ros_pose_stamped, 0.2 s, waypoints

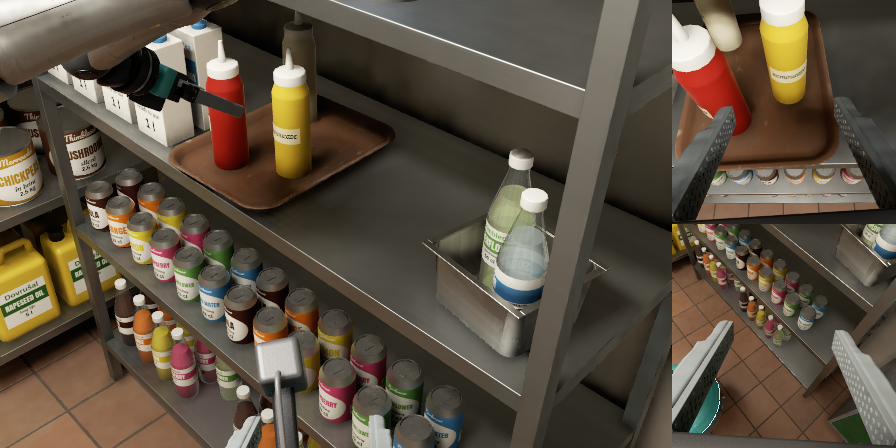R 399 -98 244, 2 82 -58, 100 0 3, 80. L 228 540 192, 54 60 -59, 74 -67 1, 80. Camera 421 -452 693, -1 81 -59, 100 1 0
right_pose: {position: {x: 0.3989, y: -0.0975, z: 0.2441}, orientation: {x: -0.624, y: -0.632, z: -0.334, w: 0.316}}
right_gripper: {position: 0.0800}
left_pose: {position: {x: 0.2280, y: 0.5396, z: 0.1921}, orientation: {x: -0.814, y: -0.365, z: -0.414, w: 0.180}}
left_gripper: {position: 0.0800}

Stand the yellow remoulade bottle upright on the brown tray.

finished: true
